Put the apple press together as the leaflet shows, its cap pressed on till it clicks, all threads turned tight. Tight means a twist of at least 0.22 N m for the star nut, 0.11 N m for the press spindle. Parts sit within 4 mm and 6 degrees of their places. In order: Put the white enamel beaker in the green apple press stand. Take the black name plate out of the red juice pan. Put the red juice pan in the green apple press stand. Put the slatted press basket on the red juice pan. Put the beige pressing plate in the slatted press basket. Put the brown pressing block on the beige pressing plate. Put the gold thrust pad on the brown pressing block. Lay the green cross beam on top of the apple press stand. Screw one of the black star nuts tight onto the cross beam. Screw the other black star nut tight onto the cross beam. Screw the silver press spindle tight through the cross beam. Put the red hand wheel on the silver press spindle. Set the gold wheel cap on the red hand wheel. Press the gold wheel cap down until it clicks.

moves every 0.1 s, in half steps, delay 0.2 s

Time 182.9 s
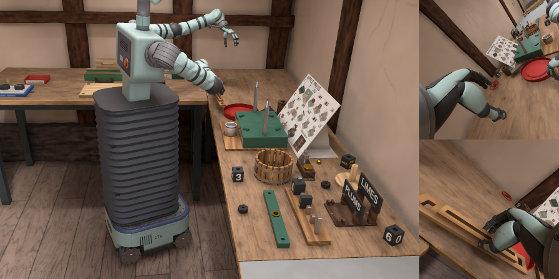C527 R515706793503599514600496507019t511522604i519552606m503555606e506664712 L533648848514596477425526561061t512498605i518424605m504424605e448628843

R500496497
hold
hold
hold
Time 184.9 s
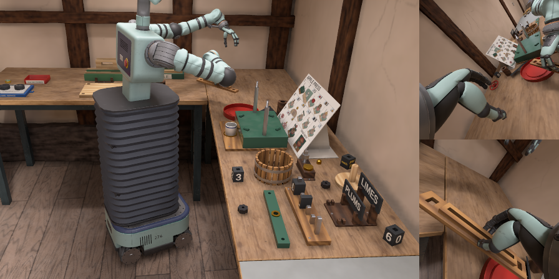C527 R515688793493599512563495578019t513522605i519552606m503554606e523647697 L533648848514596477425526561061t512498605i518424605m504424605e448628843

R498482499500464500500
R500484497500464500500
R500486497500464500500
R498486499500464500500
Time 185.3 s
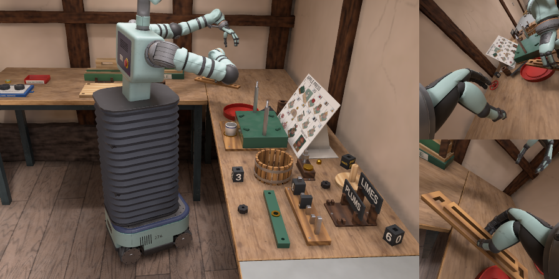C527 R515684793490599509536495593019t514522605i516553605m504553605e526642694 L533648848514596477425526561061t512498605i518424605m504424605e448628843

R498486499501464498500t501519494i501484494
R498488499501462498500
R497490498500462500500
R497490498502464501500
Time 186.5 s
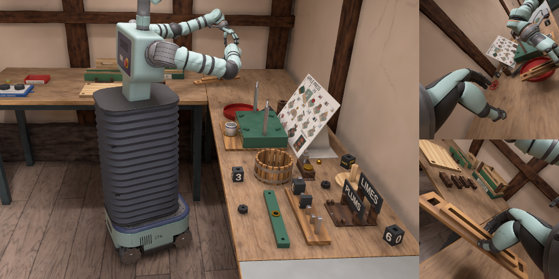C527 R515680793486599499453494588019t513522604i518552605m504554605e524640703 L533648848514596477425526561061t512498605i518424605m504424605e448628843

R497496498500464500500
R497496498500464500500
R497496498500464500500
R500496497500466500500
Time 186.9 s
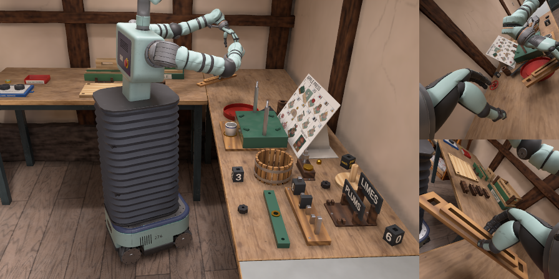C527 R514680793487599496431493572019t513522604i518552605m504554605e521639711 L533648848514596477425526561061t512498605i518424605m504424605e448628843

R500496497501472498500
R497496498501478498500
R498494496498488499500
R498496496
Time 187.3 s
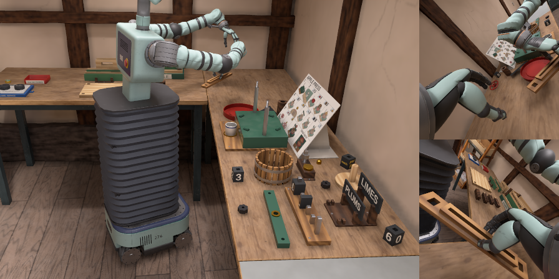C527 R514680793488599494417493555019t513522604i518552605m504554605e518637717 L533648848514596477425526561061t512498605i518424605m504424605e448628843

R498498496500500500500
hold
hold
R500506497e499516504 L498508496e508514496
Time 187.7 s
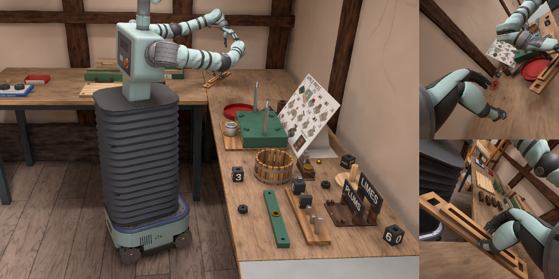C527 R514680793488599493414493550019t513522604i518552605m504554605e517637719 L533648848514596477425526561061t512498605i518424605m504424605e448628843

R500524497e501544506 L498526496e511538498
R500540497e504564505 L500542497e510556503
R501548498e505568504 L501550498e509562504
R500546497e508562503 L500546497e508560506
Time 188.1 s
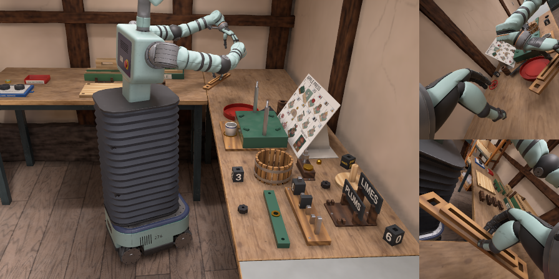C527 R514684793488599493414493550019t513522604i518552605m504554605e517645719 L533653847514596477426526562061t512498605i518424605m504424605e448636844

R498534496500500500500e512552501 L498534496500500500500e507552508
R496530495e513550502 L496532495e506548509
R495530496e514548501 L496530495e506548512
R497530498e516548502 L497530498e506548512
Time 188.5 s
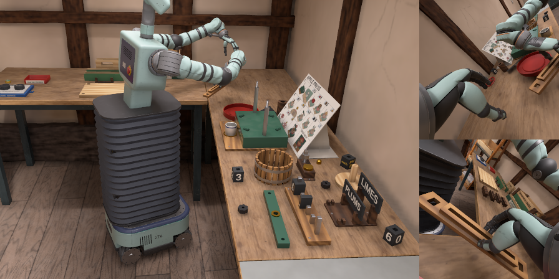C527 R515694794488599493414493550019t513522604i518552605m504554605e519655718 L534662848514596477425526562061t512498605i518424605m504424605e449647845

R500528497t504519494e517548500 L497528498e505548514
R500518497e523542499 L496516495e505540516
R498502496e514520501 L496498495
L496490495
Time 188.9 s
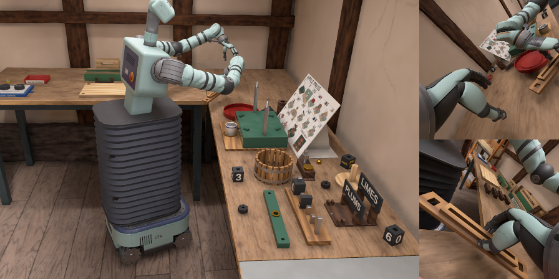C527 R515702793488599493414494550019t513522605i518552605m504554605e524669717 L534671848514596477425525561061t512498605i518424605m504424605e448660850

R496490495501500498500 L494490495501500498500
hold
L500500497
R501502498499498502500
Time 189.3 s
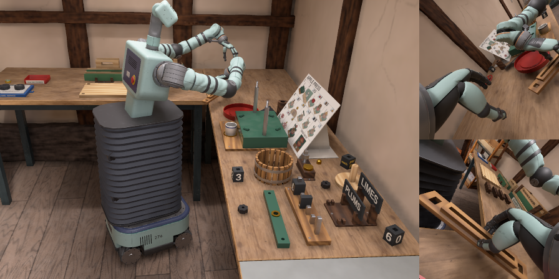C527 R514702793489599493414494550019t514522605i518552605m504554605e525669717 L533670847514596477426526562061t512498605i518424605m504424605e448661851

R501508498500488500500
R498512499500476500500
R497516498500470500500
R497520498500466500500
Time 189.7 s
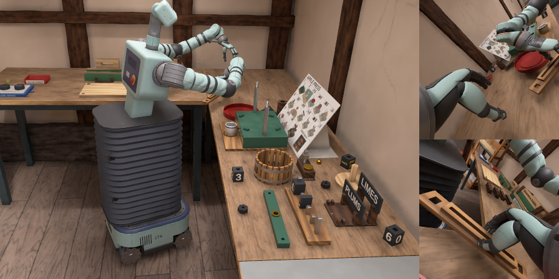C527 R515703793489599492412494547019t514522605i518552605m504554605e524669718 L533670847514596477425526562061t512498605i518424605m504424605e448661851

R498520499498464499500
R500520497498466499500
R500520497500466497500
R498518499501468498500
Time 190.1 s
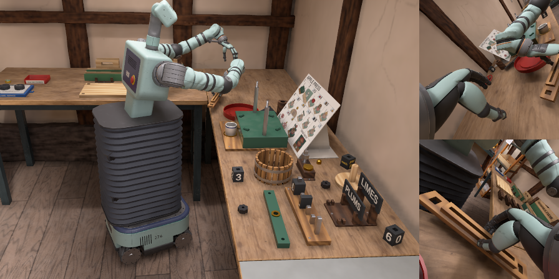C527 R514708794491599489403494523019t514522605i518552605m504554605e520667727 L533670847514596477425526562061t512498605i518424605m504424605e448661851

R497514498500476500500t502519494m500497499
R496510495498484499500
R499506494500490497500
R499504494
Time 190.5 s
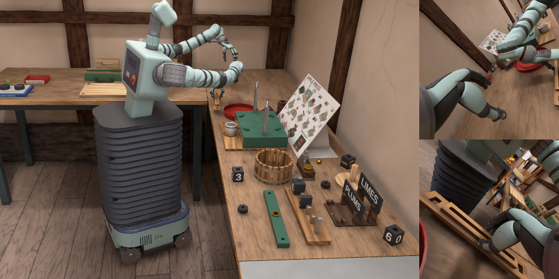C527 R515713794494599487400494500019t514522605i518552605m504554605e513664736 L533670847514596477425526562061t512498605i518424605m504424605e448661851

R496504495500498500500
R496504495500498500500
R496502495
R495502494
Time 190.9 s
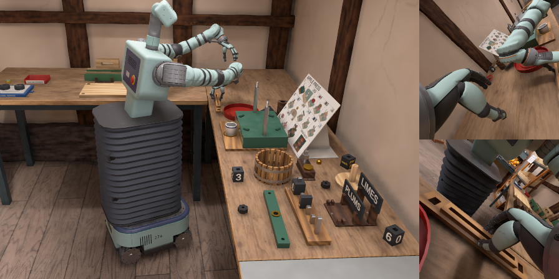C527 R515715794495599487400494495019t514522605i518552605m504554605e510663739 L533670847514596477425526562061t512498605i518424605m504424605e448661851

R495504494
R498504493
R498504493
R498504493e490488513
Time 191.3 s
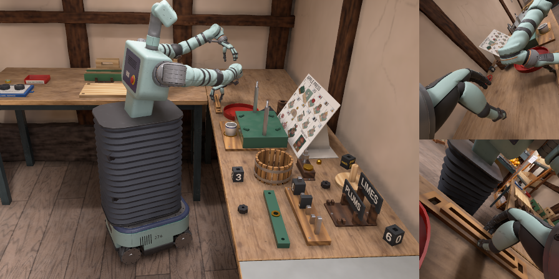C527 R515717794495599487400494495019t514522605i518552605m504554605e509663740 L533670847514596477425526562061t512498605i518424605m504424605e448661851

Re492488511
hold
R498504493
hold
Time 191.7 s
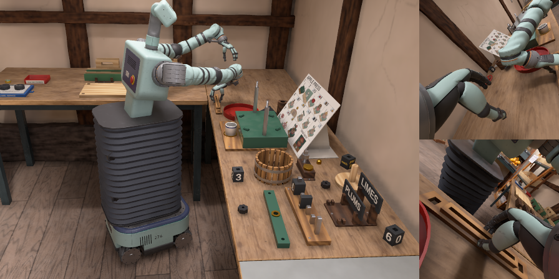C527 R515717794496599487400495495019t514522604i518553605m504554605e508661741 L533670847514596477426526562061t512498605i518424605m504424605e448660850

Rt501514496i499487495m500498499
R498502493t500505499i499495499m500499500
Rt500499500i500501500m500501500
R498500493t500498500i500501500m500501500
Rt500497500i500501500m500502500
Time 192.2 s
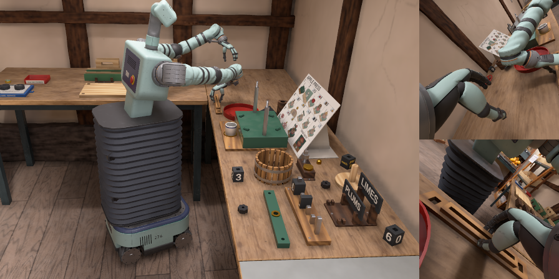C527 R515717794496599487400495495020t514522604i518554606m504555605e507661741 L533670847514596477425526562061t512498605i518424605m504424605e448661850

R496498492t500498500i500502500m500503501
Rt500495500i500507500m500507501
Rt499488500i500512500m500514501
Ri500512499m499516500
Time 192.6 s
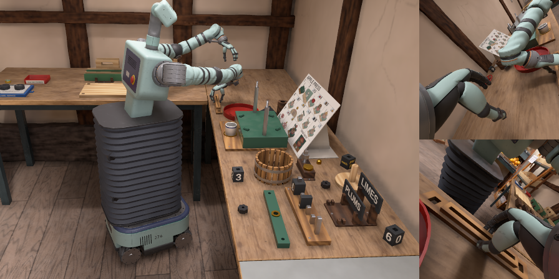C527 R515717794495599487400495495024t514519604i518556606m504555604e508661741 L533670848514596477425526562061t512498605i518424605m504424605e448661850

Rt499494500i499508500
Rt500499500i499503500m500503500 Le500492503
Rt500501500m500499500 Le492476511
Le487464518
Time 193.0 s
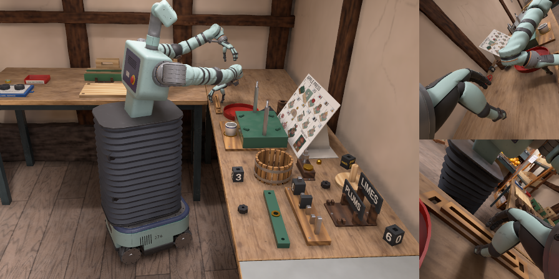C527 R515718794495599487400494495048t513509604i518569605m503571605e508662741 L533670847514596477425526562061t512498605i518424605m504424605e448661850

Le485458516
Le490458513
Le491456508
Le495458506
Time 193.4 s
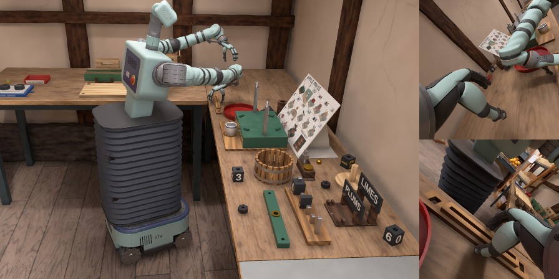C527 R515718794495599487400494495047t513510604i518569606m503570605e509662740 L533670847514596477426526562061t512498605i518424605m504424605e443651855

Le498460503
hold
hold
hold
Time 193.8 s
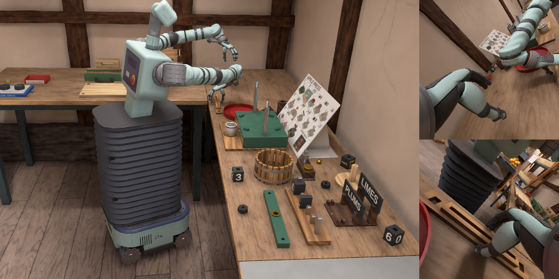C527 R515718794495599487400494495047t513510604i518569606m503570605e508662741 L533670848514596477425526561061t512498605i518424605m504424605e441644857

R494474491 L498498496t500496500i500505500m500504500
R494448488503500500500 L496498495t500491500i500510500m500510500
R498428486503506500500e551480461 Lt500489500i500512500m500512500
R504418485500516500500 Lt500490500i500512500m500512500
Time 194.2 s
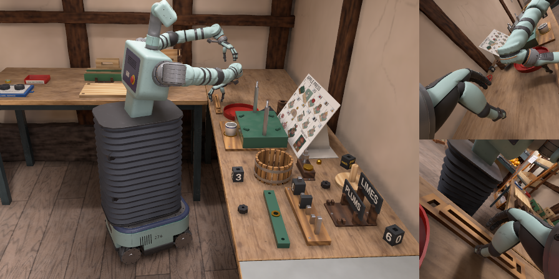C527 R515712793496599487400495495047t513510604i518569606m503570605e513662736 L533671848514596477425526561054t513494605i518428605m504428605e441643857

R509420484500526503500 Lt500490500i500505500m500505500
R513426482500534503500 Lt500497500i500505500m500505500
R514434481500538503500 Lt500497500
R514442481500538503500
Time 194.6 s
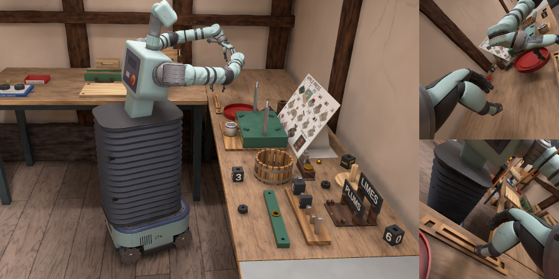C527 R517696791493599489401495513047t513510604i518569606m503570605e524655725 L533671847514596477425526561032t513483605i518439605m504438605e441644857

R514446481502538501500 Lt501491498i500506499m500503499
R514448481502538501500 Lt500498500i500501500m500501500
R515446484502538504500 Li500499500
R515448484503536502500 Lm500499500
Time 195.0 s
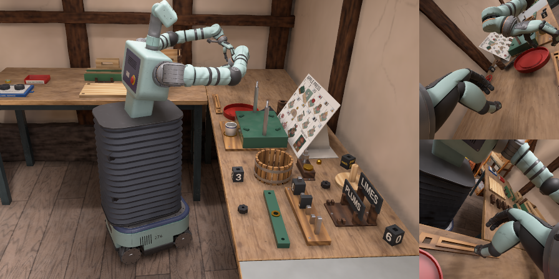C527 R519685788490599492408494538047t513510604i518569606m503570605e530653716 L533671847514596477425526562024t513479604i518443605m504441605e441644857

R514448481502536501500 Lt500501500
R514448478502538501500
R515448476502538501500 L499498494
R519450472503536502500 L500498490e511512496
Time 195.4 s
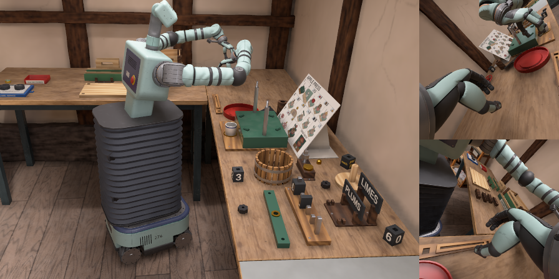C527 R523672784487599497425492566047t513510604i518569606m503570605e536648702 L533671847514596477425526562027t513480605i518441605m504441605e441644857

R519454464504536501500 L504504478497500498500
R521456456504538501500 L510514463495500496500
R525458443506538502500e504478418 L515520446494500495500
R526462432509536502500 L520526433490500493500
